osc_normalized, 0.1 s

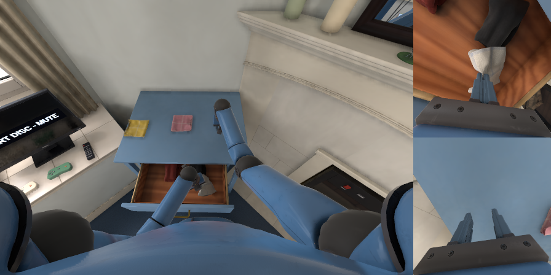R 661 -92 251, 17 -8 -98, 0 100 -9, 44. L 358 46 104, 7 -15 -99, 41 -90 17, 2. Base. Head 0 56. Camera 101 0 987, 56 0 -83, 0 -100 0

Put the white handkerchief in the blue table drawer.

[0.000, 0.000, 0.000, 0.000, 0.000, 0.000, 0.07, -0.010, 0.048, -0.023, 0.012, 0.005, -0.108, 0.91, 0.000, 0.000, 0.000, 0.000, 0.000]
